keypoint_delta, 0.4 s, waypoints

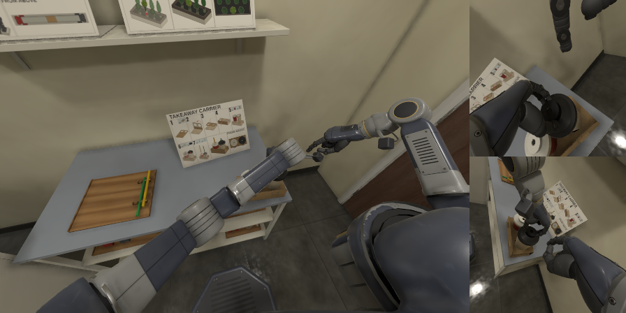R 343 436 394, 0 100 0, -85 0 53, 0, tips 33 78 95, 29 110 122, 6 40 64, -10 37 59, -22 37 55. L 182 537 417, 0 100 0, -10 0 -99, 41, tips 15 -18 125, 24 -74 125, 6 -73 125, -10 -43 56, -22 -42 51. Base. Camera 719, 0 75 66, 100 0 0

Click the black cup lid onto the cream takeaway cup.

R500500500500500500500500500t500500501i500500500m500500500r500500500l500500500 L500512500501500515498500484t501488498i499506499m500504499r500500500l501500500 B500500500
